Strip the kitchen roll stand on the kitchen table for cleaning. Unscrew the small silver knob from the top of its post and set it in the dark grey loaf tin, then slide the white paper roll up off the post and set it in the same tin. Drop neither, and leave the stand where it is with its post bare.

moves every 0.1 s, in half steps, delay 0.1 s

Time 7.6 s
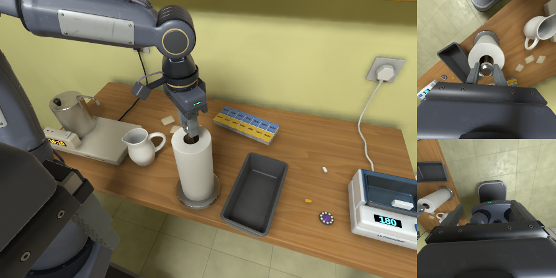C547 R470549255500600500464500407110e406522224 L482601353500600500433500574030e407521342

L497500500500388500500
L496500502500388500500
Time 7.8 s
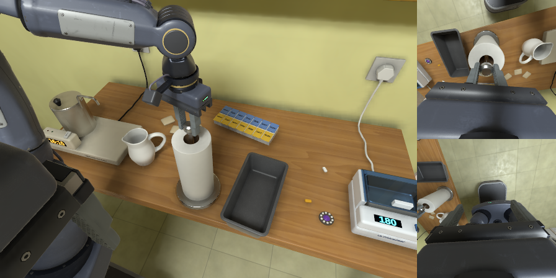C547 R470549255500600500464500407110e406523224 L482601353500600500409500540030e407521341

L496498502500392500500
L496498499500392500500
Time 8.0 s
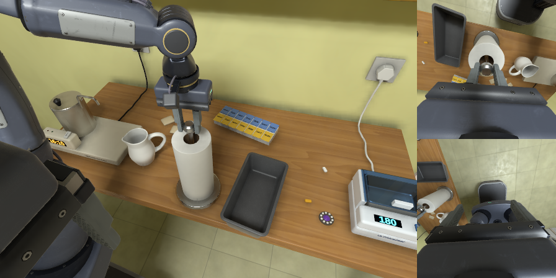C547 R470549255500600500464500407110e406523224 L482601353500600500400500501030e407521341

L496498499500388500500
L496498499499390499500
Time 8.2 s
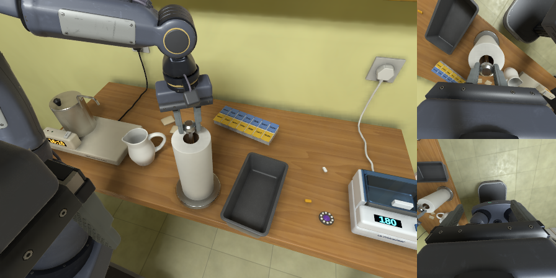C547 R470549255500600500464500407110e406523224 L482601354500600500408500460030e407521340

L496496499500392500500
L496496499500392500500
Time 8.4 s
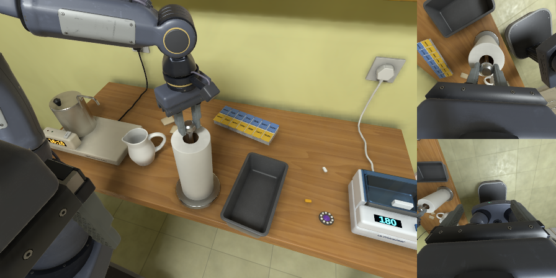C547 R470549255500600500464500407110e406522224 L482600354500600500433500426030e407520340

L497496497500394500500
L497496497500392500500
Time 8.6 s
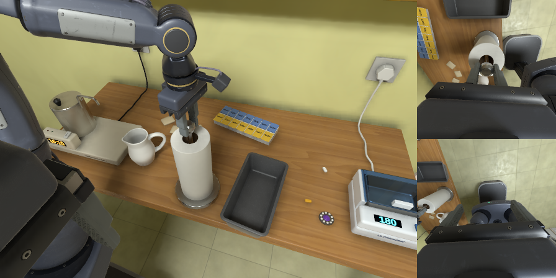C547 R470549255500600500464500407110e406522224 L482600354500600500476500403030e407520340

L497496497499390499500
L499496499499394499500
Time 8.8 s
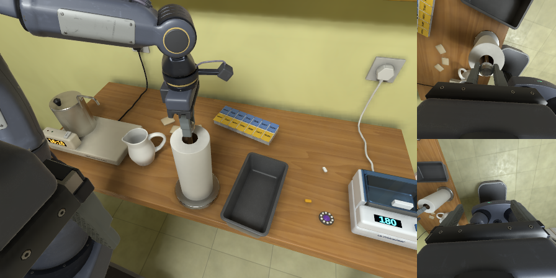C547 R470549255500600500464500407110e406522224 L482600354500600500508500400030e407520339

L499496499500392500500
L499496499500392500500
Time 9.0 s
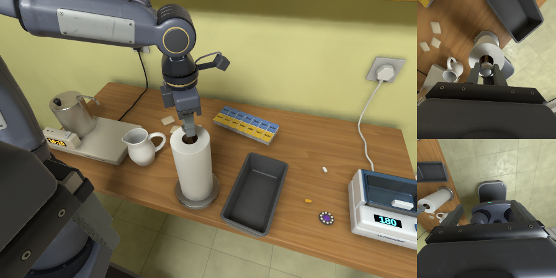C547 R470549255500600500464500407110e406522224 L482600354500600500556500417030e408520339

L499496499500392500500
L499496499500390500500
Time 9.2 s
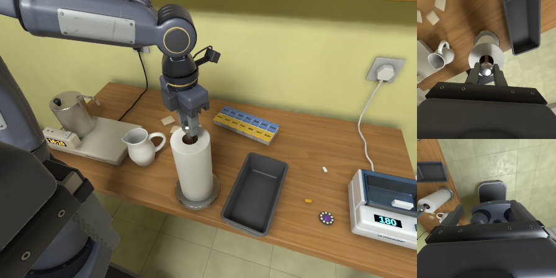C547 R470549255500600500464500407110e406523224 L482600354500600500578500437030e408520338

L499496499500390500500
L497496500501390499500
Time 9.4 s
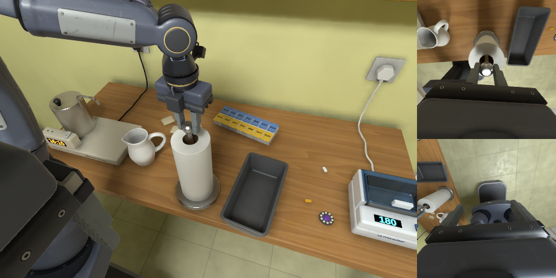C547 R470549255500600500464500407110e406523224 L482600353500600500596500474030e408520338

L497496500501390499500
L496496499499392499500
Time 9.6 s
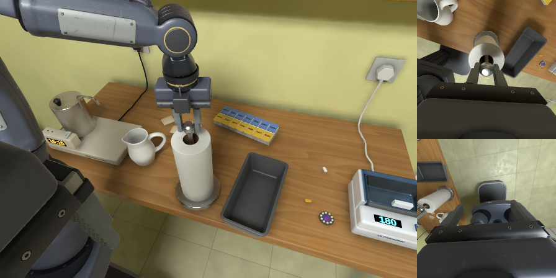C547 R470549255500600500464500407110e406523224 L482600354500600500597500525030e408520338

L497494497499392499500
L497494497500394500500
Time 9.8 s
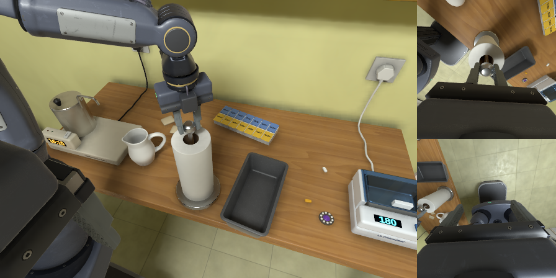C547 R470549255500600500464500407110e406523224 L482600354500600500584500554030e408520337

L499494499500394500500
L497494500500390500500
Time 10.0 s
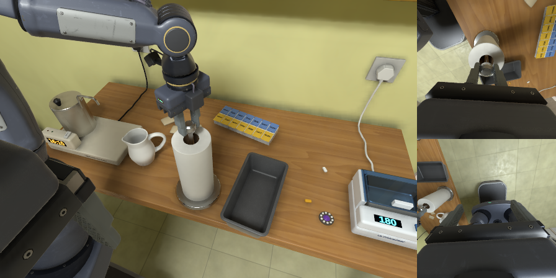C547 R470549255500600500464500407110e406523224 L482600353500600500557500582030e408519337

L497494500500398500500
L496494499500436500500
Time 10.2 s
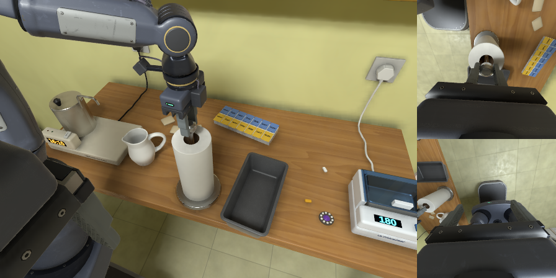C547 R470549255500600500464500407110e406522224 L482600354500600500510500600030e408519337

hold
hold
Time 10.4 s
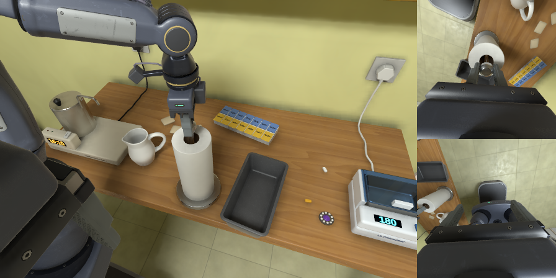C547 R470549255500600500464500407110e406522224 L482600354500600500501500600030e408519337

L499496499500500500500
hold
L496498499
hold
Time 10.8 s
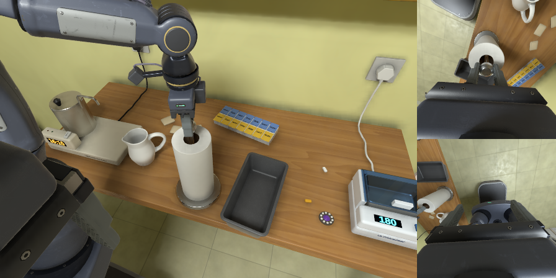C547 R470549255500600500464500407110e406522224 L482600353500600500500500600030e408519337

hold
hold
L497498500500500500513
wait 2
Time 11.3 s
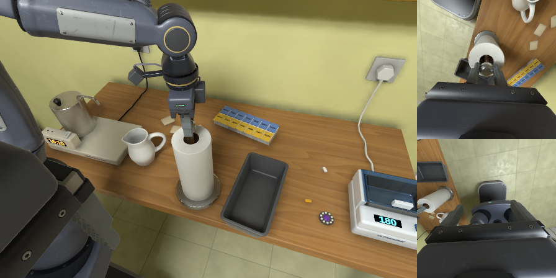C547 R470549255500600500464500407110e406522224 L482600354500600500500500600036e408519337

hold
L497498497500504500500
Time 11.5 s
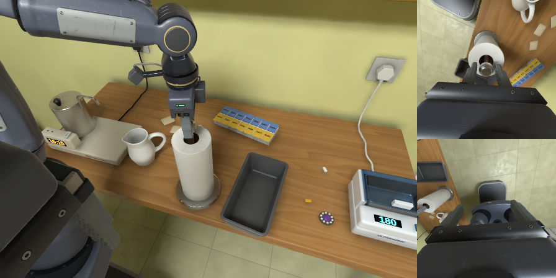C547 R470549255500600500464500407110e406523224 L482600354500600500500500600043e408519337

L497496497500538500500
L497496497501580499500
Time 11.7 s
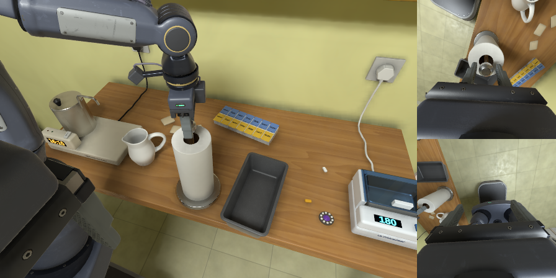C547 R470549255500600500464500407110e406523224 L482600354500600500512500599043e408519337

L499496499501604499500
L499498499500608500500
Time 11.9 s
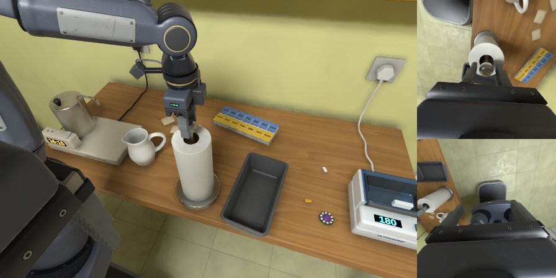C547 R470549255500600500464500407110e406523224 L482600354500600500549500587043e408519337

L497498497500610500500
L496498499500610500500
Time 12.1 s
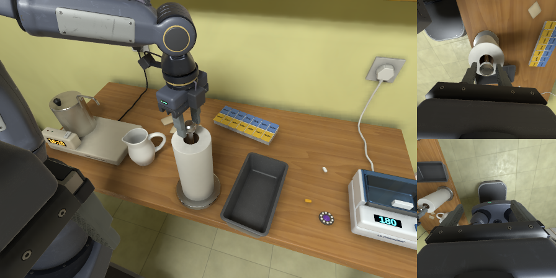C547 R470549255500600500464500407110e406523224 L482600354500600500573500568043e408520337

L496498499500610500500
L499498499500608500500
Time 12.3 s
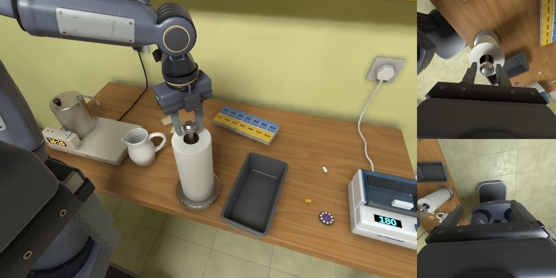C547 R470549255500600500464500407110e406523224 L482600354500600500595500532043e408520338

L499498499500610500500
L499498499501612499500
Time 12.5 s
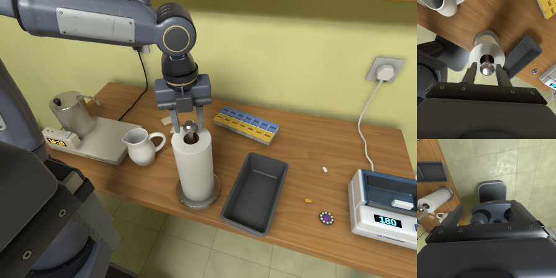C547 R470549255500600500464500407110e406523224 L482600354500600500598500480043e408520338

L496498499501608499500
L496498499500608500500
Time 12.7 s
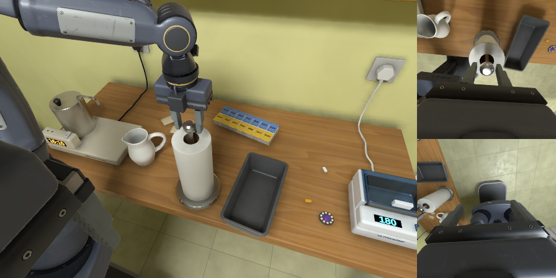C547 R470549255500600500464500407110e406523224 L482600354501600500588500452043e407520339

L496498499501612501500
L499498499501612501500
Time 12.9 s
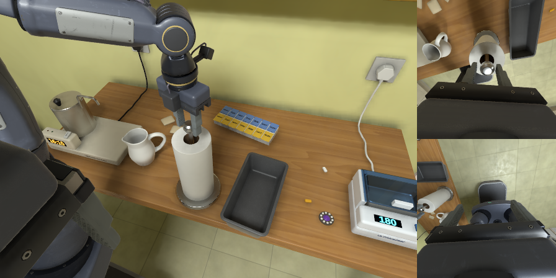C547 R470549255500600500464500407110e406523224 L482600354500600500561500420043e407520339

L499498499500608500500
L499498499500610500500
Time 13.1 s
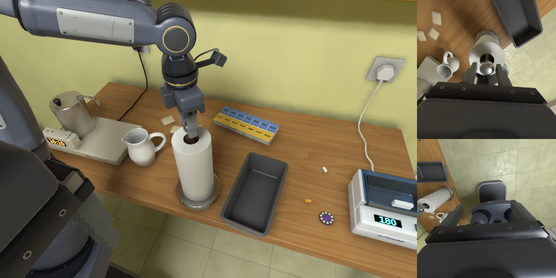C547 R470549255500600500464500407110e406523224 L482600354500600500523500403043e408520339

L497498497501612499500
L497498497501610499500
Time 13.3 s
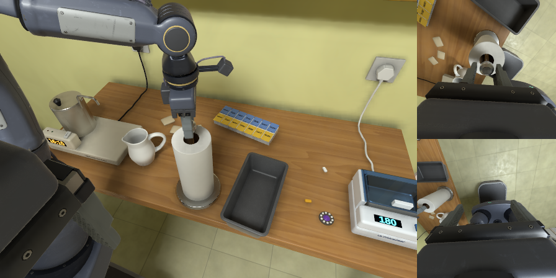C547 R470549255500600500464500407110e406523224 L482600354500600500472500404043e407520340

L496498499500610500500
L497498500500610500500
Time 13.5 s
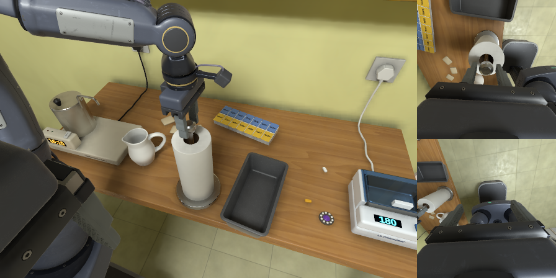C547 R470549255500600500464500407110e406522224 L482600353500600500443500418043e407521340

L499498499500608500500
L497498497501610499500
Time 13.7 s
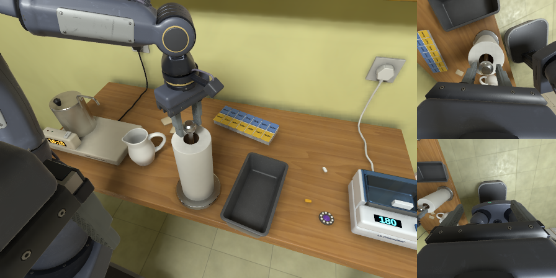C547 R470549255500600500464500407110e406523224 L482600354500600500415500448043e407521341

L496498499501610499500
L497498500500610500500
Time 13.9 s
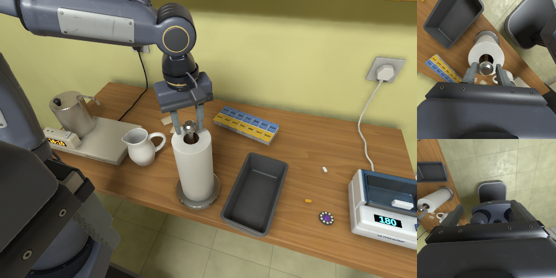C547 R470549255500600500464500407110e406522224 L482600353500600500400500497043e406521341

L497498500501610501500
L499498499501610499500
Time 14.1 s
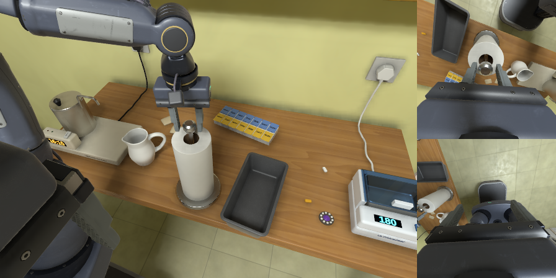C547 R470549255500600500464500407110e406523224 L482600354500600500404500528043e407521342

L497498497500608500500
L496498499500606500500
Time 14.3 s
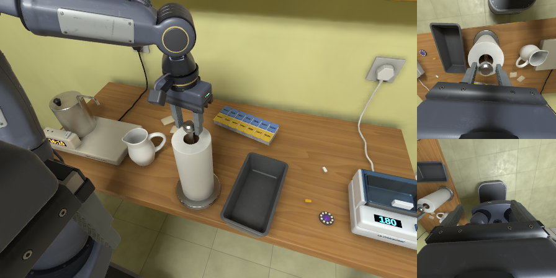C547 R470549255500600500464500407110e406522224 L482600354500600500424500565043e407521342

L499498499500572500500
hold
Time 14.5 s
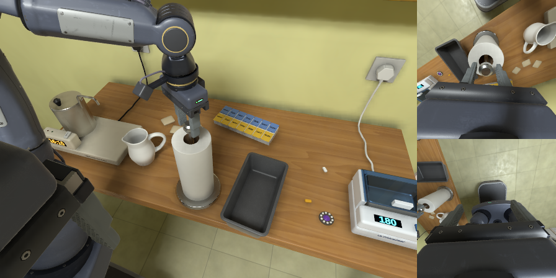C547 R470549255500600500464500407110e406522224 L482600354500600500452500588043e407521343

hold
L496498499501500499483
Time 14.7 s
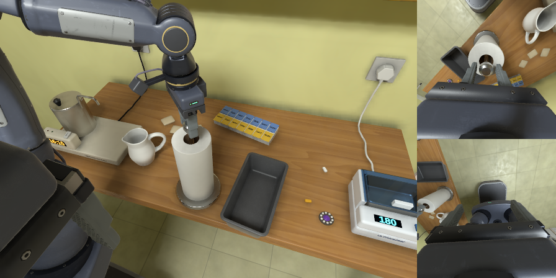C547 R470549255500600500464500407110e406522224 L482600354500600500457500590043e407521343

hold
L499498499500500500500
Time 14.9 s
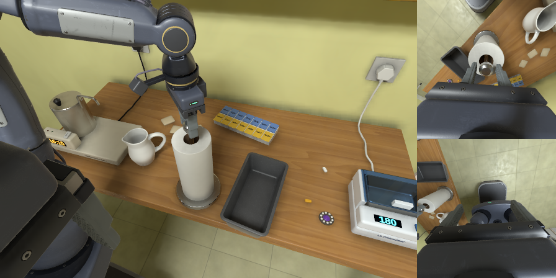C547 R470549255500600500464500407110e406522224 L482600354500600500457500590039e406522343

hold
hold
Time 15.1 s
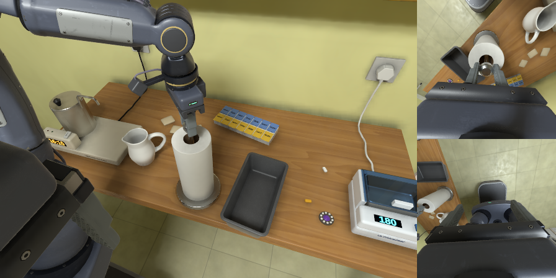C547 R470549255500600500464500407110e406523224 L482600353500600500457500591030e407521343

L497498500500500500493
L497498500500496500500
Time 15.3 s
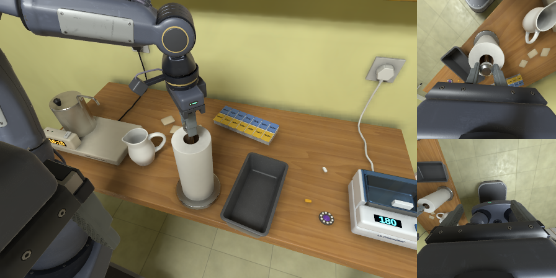C547 R470549255500600500464500407110e406523224 L482600353500600500457500590030e407521343

L496498499500462500500
L496498499500418500500
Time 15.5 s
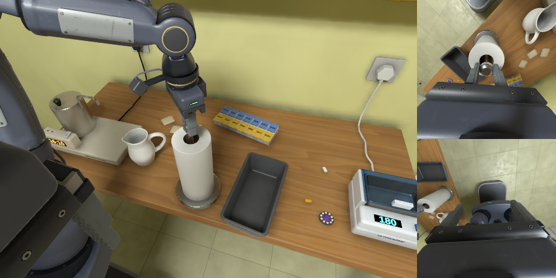C547 R470549255500600500464500407110e406523224 L482600353500600500447500585030e406521343

L496498499500396500500
L496498499500392500500
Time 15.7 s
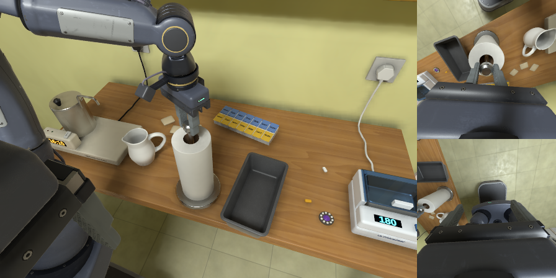C547 R470549255500600500464500407110e406523224 L482600353500600500418500558030e407521342

L496498499500392500500
L496498499500390500500
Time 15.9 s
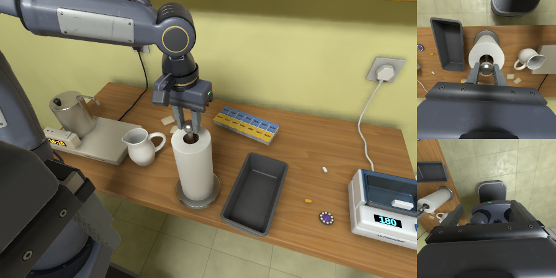C547 R470549255500600500464500407110e406523224 L482600354500600500400500510030e407521342

L497498497500390500500
L497498497500392500500
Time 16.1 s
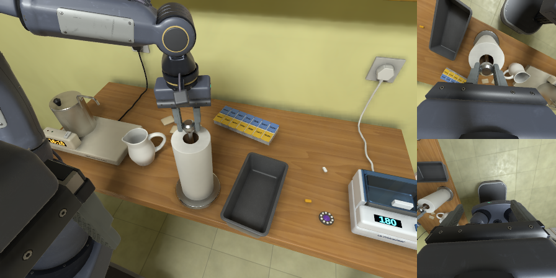C547 R470549255500600500464500407110e406522224 L482600354500600500402500479030e407521341

L499498499499390499500
L499498499499390499500
